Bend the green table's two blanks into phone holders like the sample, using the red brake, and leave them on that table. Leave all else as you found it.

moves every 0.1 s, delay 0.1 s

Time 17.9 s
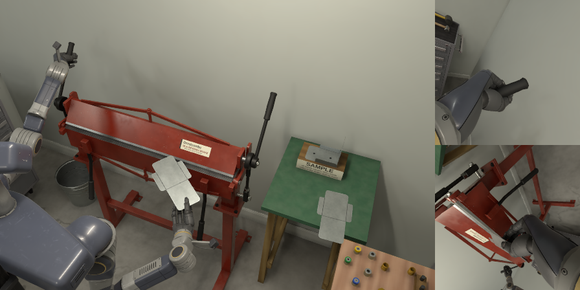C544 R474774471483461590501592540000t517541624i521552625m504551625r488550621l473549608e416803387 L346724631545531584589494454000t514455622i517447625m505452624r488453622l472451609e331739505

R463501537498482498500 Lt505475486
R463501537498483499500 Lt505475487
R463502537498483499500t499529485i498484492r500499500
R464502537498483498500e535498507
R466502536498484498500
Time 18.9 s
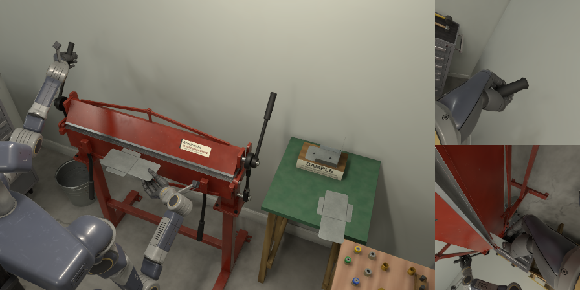C544 R440778508436470571488595529000t515541624i520551625m504551625r488551622l473549608e446800398 L346724631545531584589494454000t515454622i522447625m505452625r488453622l472451609e331739505

R504502517500499500500
R506500515 Lt505476487
R506499513t502529485i497486493
R505499510
R504499506
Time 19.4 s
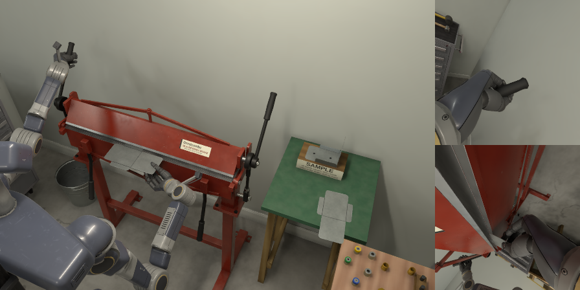C544 R442779516435471570488595528000t515540624i524550624m504551625r488551622l473549608e452797404 L346724631545531584589494455000t515454622i522447625m505452625r488453622l472451609e331739505

hold
R500499499500500501500
hold
hold
Lt505476487
hold
hold
Lt506476487
Rt503530485i496486493
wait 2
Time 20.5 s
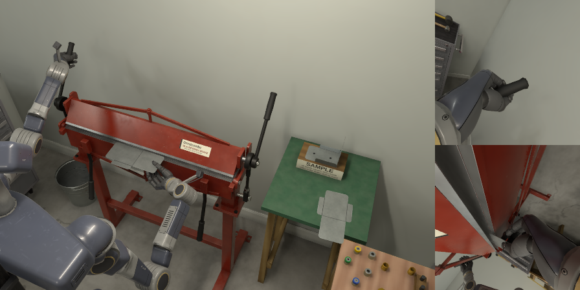C544 R443779517435471570487595528000t515540624i524551624m504551625r488551622l473549608e452796405 L346724631545531584589494455000t516454622i522447625m505452624r488453622l472451609e331739505

R499498498500500501500 L497497495
R499498498499500502500 L496496493
R500499498499500502500 L495494491501500500500i498518492
R500498498498500502500 L493490488503500499500
R499498498497500503500 L490484480505500498500
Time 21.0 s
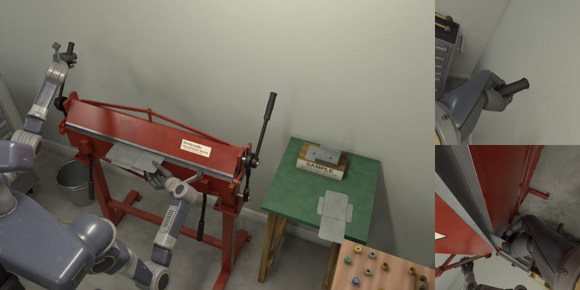C544 R443779517436471571485596525000t515540624i524551624m504551625r488551622l473549608e453796405 L346724629545530584589494454000t516454622i520446626m505453624r488453622l472451609e330742505

R499497497497499503500 L486477471508500498500l501500500e482527493
R499496496498499502500t504530484i496485492m500491495r500496498 L483471462510500498500t503475487i500520492l501501500
R499496495498500502500 L480469456511500497500i501522491
L480471454511500497500
R499498496499499501500 L480477454511500497500m500504498r501505498
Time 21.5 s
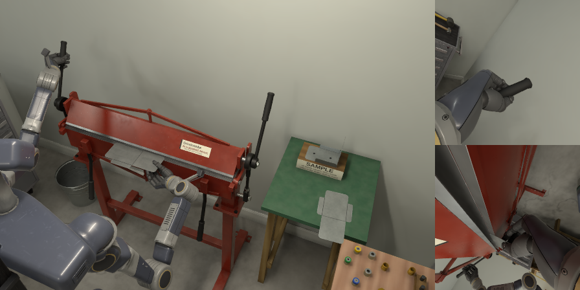C544 R443779517436473572482596520000t515540624i521551624m503551625r487550622l473549608e454796405 L340716616548515587588497452000t518456623i517443626m505455623r487452622l471448610e322758500

R500498497 L480484455510499497500
R500498497500500501500 L480488456508499497500
L480493456508499497500e489528481
L480497455508499496500e490529478
L480501456507499496500e493530476
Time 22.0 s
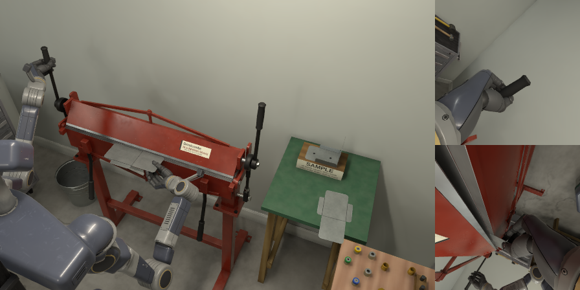C544 R443779517436474572482596519000t515540624i521551624m503551625r487551622l473549608e454795406 L332712597549497587587502452000t518457623i517445625m505455623r487450623l470446611e316774490

L481505458507498496500e496529474
L482508460507498496500
L484511462506499496500
L485513466505499496500
L487513470504499496500i503517493r502508496l503508497
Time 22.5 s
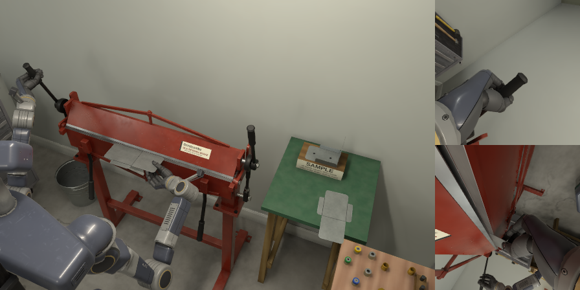C544 R443779517436474572482596519000t515540624i521551624m503551625r487551622l473549608e454795406 L324715580547480586588506453000t518457623i517447625m505457623r487450623l470444611e316788475

L489513475503499497500i503517492
L491512479502500497500
L493510483501500497500r501506497
L495508486501500497500
L496507489i503517493
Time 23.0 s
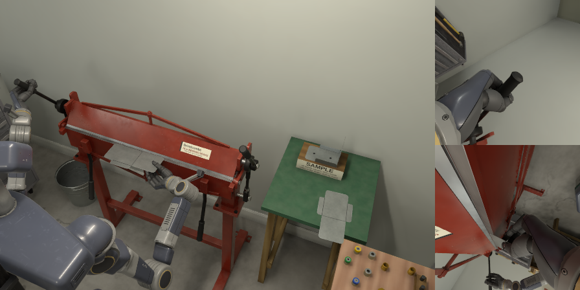C544 R443779517436474572482596519000t515540624i521551624m503551625r487551622l473549608e454795406 L321720572546472585589507455000t518456623i517447625m505458622r487450623l471443611e318795465

L496506490
hold
hold
L498505494
L499504497
L502501502
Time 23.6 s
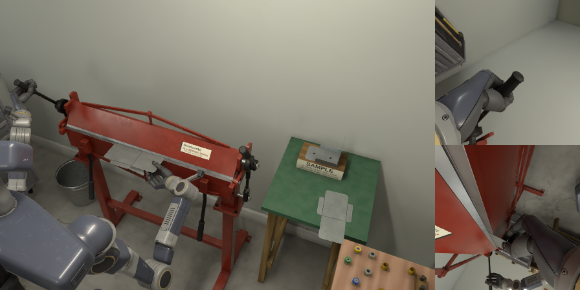C544 R443779517436474572482596519000t515540624i521551624m503551625r487551622l473549608e454795406 L321720572546471584589508455000t518456623i520447626m505457622r487449623l471443611e318795464

L505499508l502508497
L507497512497501499500e498492514
L508496513497501499500t501475487
L506496509m499501499r500497500l500500499
L505496506i499520491r500497500l500498500
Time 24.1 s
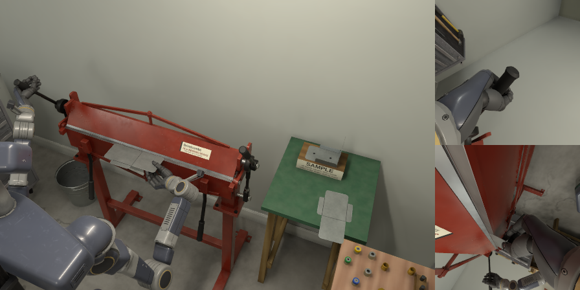C544 R443779517436474572482596519000t515541624i521551624m503552625r487551622l473549608e454795406 L323719578546474585589506454000t517452622i520445626m505457622r488455620l473450608e318792470

L503496505498500500500
L504494506497500501500m500500499
L506491512496500501500i495518492
L510488519494501502500t504485491i495513494m501504499
L515484528493502503500t504488493i497512494m501503499
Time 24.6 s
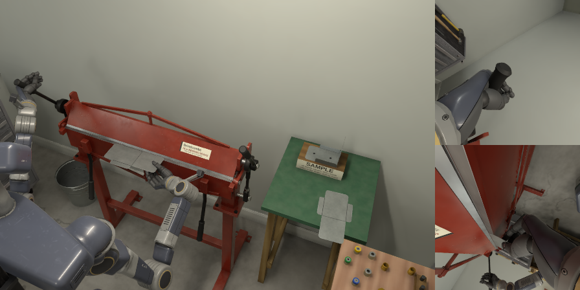C544 R442779516436474572482596519000t515541623i521551624m503552625r487551622l473549608e454795406 L325717582544479587589503455000t514445618i522451625m504456622r488453620l473448609e319788476

Rt506529485m502489495 L518482536491502504500t502496497i499508497m500501501r500499501l499499500e496467536
L519485538490502505500t500504501i497502500m500498502r499498501
L520489537490503505500t498511504i498497502m499496503r499498501l499499501
Rm500491496 L519493533491503504500t499510503l500499501
L517496529492503503500t499509502i500499500
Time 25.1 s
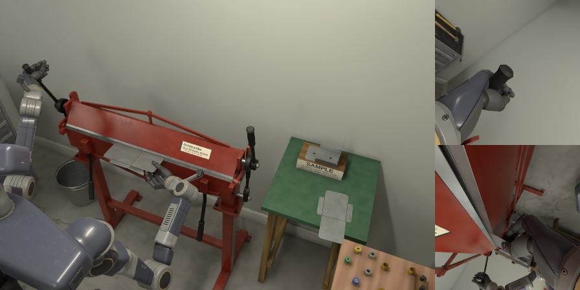C544 R442778516436473572482596519000t516541624i521551624m505551625r487550622l473549608e455795406 L330711595545490589589501455000t514448619i523449626m504457623r487451621l472447609e319776488

L515499524493503503500t498509502i500499500l500501500
hold
L507502505497503502500t498508502i501497500
L502503495499503501500t497509502m499495503
L497504486501502501500i501496501l500501500e492509491
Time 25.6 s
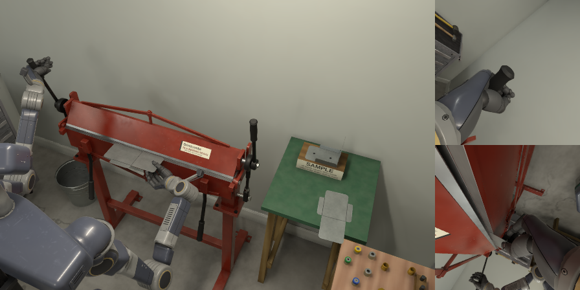C544 R443779517436474572482596519000t516541624i521551624m504551625r487550622l473549608e455795406 L332711598547494588588501453000t515450617i524451625m504458623r487451621l472448609e319774490

L493502480502500500500t496509502i502496501e492512489
L493498483i502495501m498492503r500499500l500499500
Lt496509501m498494503r501500500l500501500
Lm498494504l500501500
Lr500499500l500501500
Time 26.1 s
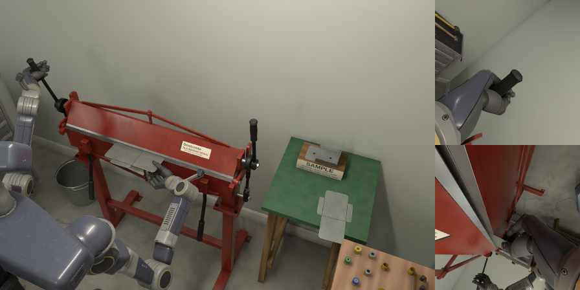C544 R443779517436474572482596519000t516541624i521551624m504551625r487551622l473549608e454795406 L329712593547493588588501453000t514452616i525450626m503456623r488451621l472449609e317777487

L500499496501500500500l500501500
L494501485503500499500
L489504474505500499500m500497501
R500499498501500500500 L489507469506500498500t496505503i499500500
L490508468507499498500t500487496i497509497m501502498r500501500l501503499
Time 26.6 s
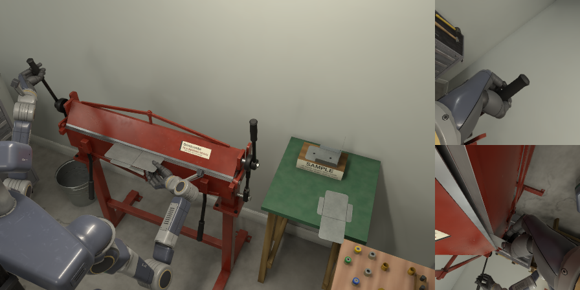C544 R443779517436474572482596519000t516541624i521551624m504551625r487551622l473549608e454795406 L325714586547487587588503452002t511465620i526442628m503452626r487448622l471445611e316784481

R501498498501501500500 L491510468507499498500t503472490i496518494m501506496r501504498l501506498
L492511470506499498500t505466486i495521492m501507496r501506497l502507498
L494511474505500498500i493520492r501507497
L495509478505500498500t505467486i491516493
L496508482504499499500m502506496r501507497l503509497
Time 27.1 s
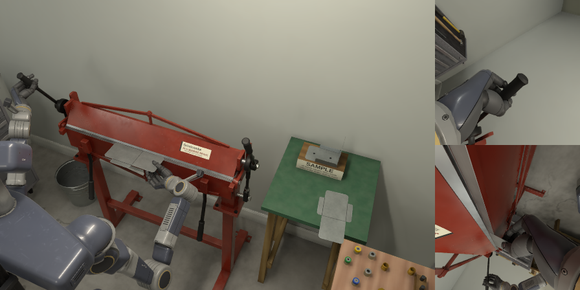C544 R443779517436474573483596520000t516541624i521551624m504551625r487551622l473549608e454796406 L321719574546475585588505454000t512461622i528450625m503454624r487447623l471444611e317793468

L498507485502499499500t505469487i493512495r501508496l504510497
L499505489501500499500i493511495m502507496
L499503491t505469486i492513494m502506497r501507497l502509497
L499503491
L499504491499500498500t506469486i493515493m502506496
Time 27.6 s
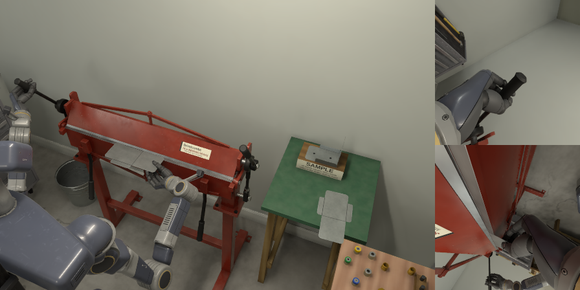C544 R443779517436474572483596520000t516541624i521551624m504551625r487551622l473549608e454796406 L320721572546472584589507454000t513459622i526448625m504453625r486445623l470443612e318795464

hold
hold
R500499498t503523490i499489495m500493497r501497499 L500502495t504477490i496513494m501506497r501506497l501504499e496500499
R501499498t501508497i500496498m500497499r500499500 L501500498497500498500t501492497i499504498m500502499r501502499l501502499e496498503
R503499496t500499500i500501500m500501500r500501500l500501500 L501499500t500501500i501499500m500499500r500499500l500499500
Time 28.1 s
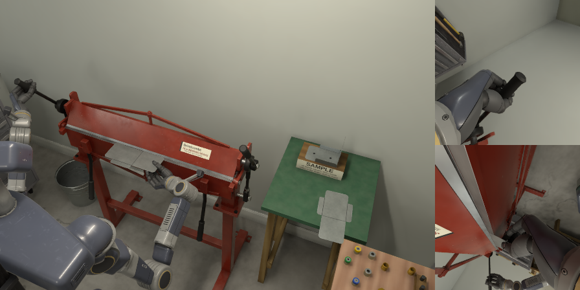C544 R443779517436474573483596520000t516540624i522551624m504552626r487551622l473549608e454796406 L320721572545473585589507455000t514459623i524449625m504453625r486444623l470442612e317795465

R505499494t500498500i500502500m500502500r500502500l500502500 L502499501498501499500t500502500i501497501m500498500r500498500l500498500
R510499490t500497500i500503500m500503500r500504500l500504500e504499495 L502498502t500503500i501496501m500497500r500497500l500497500
R514499486t500496500i500503500m501503500r500504500l499505500 L502498503499500499500t499504500i501495500m500496500r500496500l501496500
R514501484500501499500t500489500i500512500m501512499r500513500l499517501 Lt500513501i500486500m500487500r500487499l502489498
R511505483499502497500t500483501i499517501m500517500r500516500l499519501 L500499500499500500500t501520501i498482500m500477500r501484499l502485498
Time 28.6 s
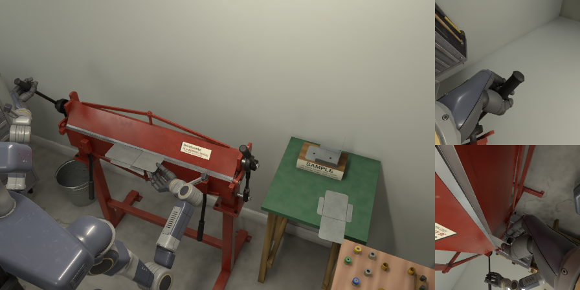C544 R448779511437474573483596520010t516534624i522558625m505559626r487559622l471557609e454796402 L321720573546474585589505454008t513466623i525440625m504446625r486437623l471435611e317794466

R505510480497505494500i500516500m500512499r501512499l500517501 L498500496t501515501r501489499l501489498
R498515478496507492500i500509500m499509500r500509499l500511500 L495501490t501507500i497493500m500488500r501494499l500493499
R492520476495509490500r500506500l501506500 L491504483
R489523475494511488500m500503500 L488506477
R489523476494512487500 L487509474i499499500
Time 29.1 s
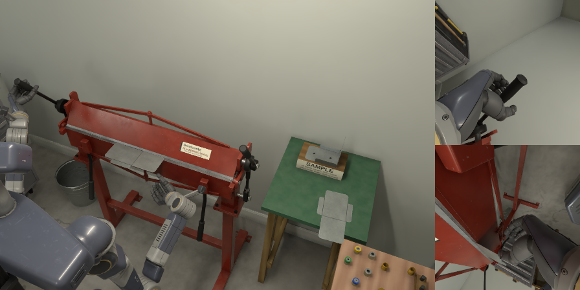C544 R448789500446490583502599513040t515520625i521574625m504574625r487575622l472577609e440802392 L318722567546475585589505454039t515481624i522426626m504426625r488425622l472423609e316797461

R491522477494511486500 L489512473499499500500
R495521480493509486500 L495520476497497499500l500501500
R499521482493508486500 L502528480495496498500
R502522485493507485500 L510537485493494498500
R505521487493506485500 L515543487491492497500
